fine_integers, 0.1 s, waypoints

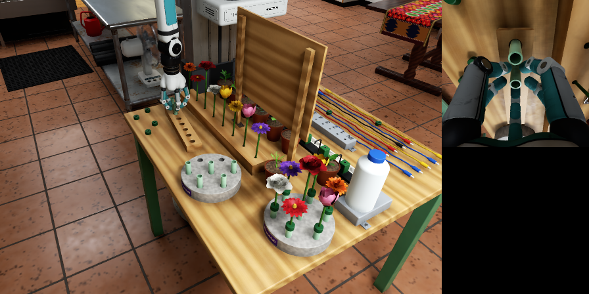R 156 -319 872, 0 0 -100, 87 49 0, 31, tips 0 -23 146, 23 -7 146, 14 19 146, -14 19 146, -22 -7 146. Base. Camera 1276 -750 1578, -68 40 -61, 50 87 1
15602,-31850,87205,15911,27063,-23,3095,0,-2328,14635,2268,-742,14638,1420,1915,14624,-1354,1897,14637,-2187,-746,14616,0,0,0

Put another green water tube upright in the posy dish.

15601,-31852,87220,15931,27046,-62,2435,0,-1828,14635,1868,-642,14638,1120,1615,14624,-1154,1497,14637,-1787,-546,14616,63,43,-1
